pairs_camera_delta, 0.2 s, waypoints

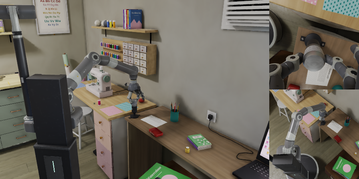R -3 102 2011, 3 94 34, 67 -28 69, 44, tips 0 -35 175, 30 95 176, 0 32 177, -30 95 176. Base. Camera 902, -1 -95 -32

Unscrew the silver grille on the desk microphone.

position x=-1 y=-1 z=+0 rotation rx=-0.3 ry=-24.0 rz=-7.6 grip=-15 thumb thumb_x=+0 thumb_y=+25 thumb_z=-8 index index_x=+0 index_y=+0 index_z=+0 middle middle_x=+0 middle_y=-35 middle_z=-13 ring ring_x=+0 ring_y=+0 ring_z=+0 | base forward=+0 left=+0 turn_left=+0.0
